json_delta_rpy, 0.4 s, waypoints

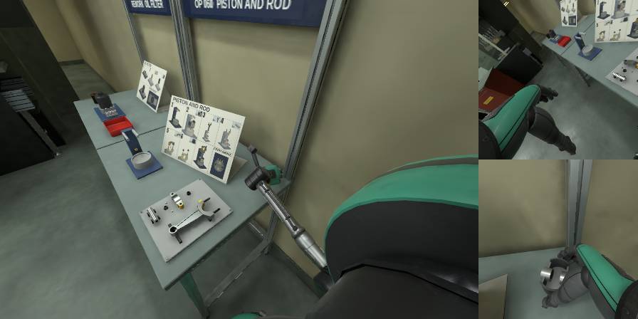R 487 -445 34, 62 -15 -77, -24 -97 0, 89, tips 15 -4 125, 21 99 126, 4 101 125, -12 100 122, -28 99 105. L 401 270 312, 0 0 -100, -100 0 0, 96, tips 15 12 123, 21 -106 124, 4 -106 125, -13 -107 122, -28 -104 102. Base. Camera 89 -47 581, 63 -42 -65, -54 -84 2

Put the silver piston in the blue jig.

{"right": {"position": {"x": 1.4, "y": 0.1, "z": -4.2}, "grip": 0.92, "thumb": {"thumb_x": 0.0, "thumb_y": 1.3, "thumb_z": -0.4}, "index": {"index_x": 0.0, "index_y": -2.6, "index_z": -0.6}, "middle": {"middle_x": 0.0, "middle_y": -4.4, "middle_z": 0.0}, "ring": {"ring_x": 0.0, "ring_y": -2.8, "ring_z": 0.0}, "little": {"little_x": -0.1, "little_y": -0.1, "little_z": -0.3}}, "left": {"position": {"x": -0.3, "y": 0.1, "z": 0.1}}, "base": {"forward": 0.0, "left": 0.1, "turn_left": 0.0}}
